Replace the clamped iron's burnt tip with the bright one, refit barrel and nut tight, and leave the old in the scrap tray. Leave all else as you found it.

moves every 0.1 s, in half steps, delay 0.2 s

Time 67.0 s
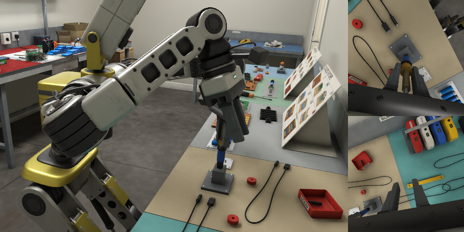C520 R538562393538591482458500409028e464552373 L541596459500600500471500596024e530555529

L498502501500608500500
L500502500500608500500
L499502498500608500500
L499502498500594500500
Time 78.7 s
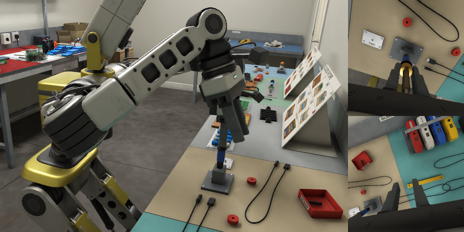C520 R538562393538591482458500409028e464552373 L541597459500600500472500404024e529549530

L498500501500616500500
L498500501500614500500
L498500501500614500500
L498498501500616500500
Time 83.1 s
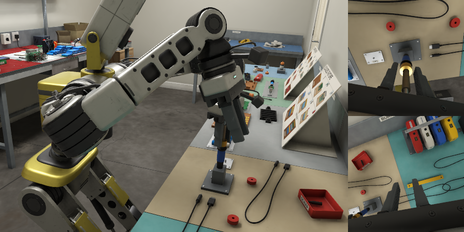C520 R538562393538591482458500409028e464552373 L541597459500600500441500419035e529550530

L500500500500386500500
L500498500500386500500
L500500500500386500500
L500500500500386500500
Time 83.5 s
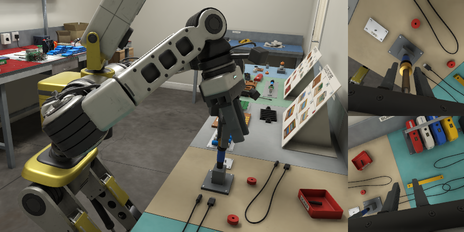C520 R538562393538591482458500409028e464552373 L541597459500600500520500402035e528547530

L500500500500388500500
L500500500500404500500
L500500500501428502465
L500500500500470500500
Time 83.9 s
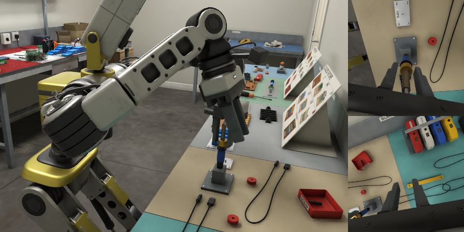C520 R538562393538591482458500409028e464552373 L541596459500600500586500449035e527544530

L500500500500512500500
L500500500500560500500
L500500500500594500500
L500500500500610500500
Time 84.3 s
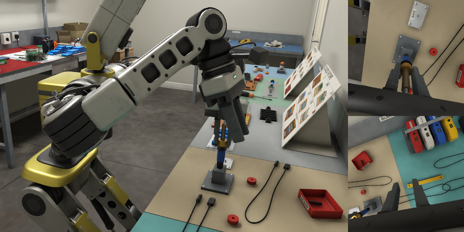C520 R538562393538591482458500409028e464552373 L541596459500600500596500473024e526543530

L500500500500614500500
L500500500500614500500
L500500500500614500500
L500500500500614500500
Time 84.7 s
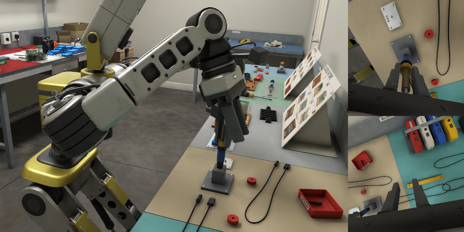C520 R538562393538591482458500409028e464552374 L541597459500600500552500415024e528546530

L500500500500614500500
L500500500500614500500
L500500500500614500500
L500500500500614500500
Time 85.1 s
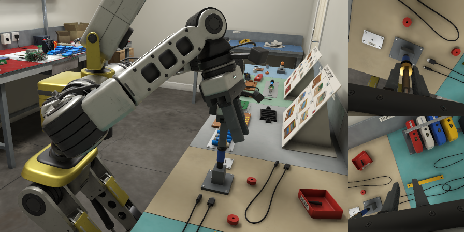C520 R538562393538591482458500409028e464552373 L541597459500600500472500404024e529549530

L499500498500614500500
L499500498500614500500
L499500498500614500500
L500500500500614500500
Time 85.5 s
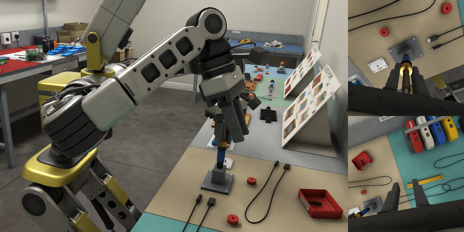C520 R538562393538591482458500409028e464552373 L541597459500600500410500456024e530552530

L500500500500614500500
L500500500500614500500
L499500498500614500500
L499500498500614500500
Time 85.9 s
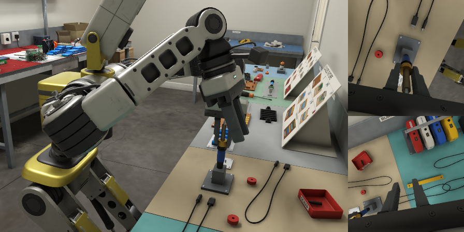C520 R538562393538591482458500409028e464552373 L541597459500600500407500536024e530554529

L499500498500614500500
L498500501500614500500
L498500501500616500500
L497498500500616500500
